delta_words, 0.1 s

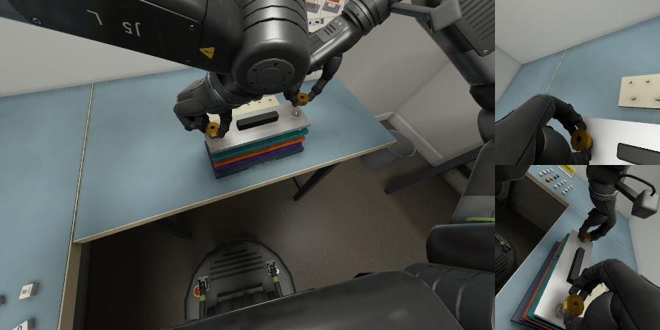R 135 245 312, 0 100 0, -97 0 -26, 23, tips 15 28 124, 24 66 125, 6 66 125, -10 43 55, -22 42 50. L -62 272 236, -1 100 0, 87 0 -49, 23, tips 15 -27 124, 24 -66 126, 6 -65 125, -10 -41 59, -21 -40 54. Base. Camera 398, 4 88 48, 100 -4 0

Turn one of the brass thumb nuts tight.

R right 1 down 17 tipaway 0 close 15t501520494i499492497m500490496r500500500l500500500 L right 0 close 15t501487496i499509497m500506498r500500498l500499499 B500500500
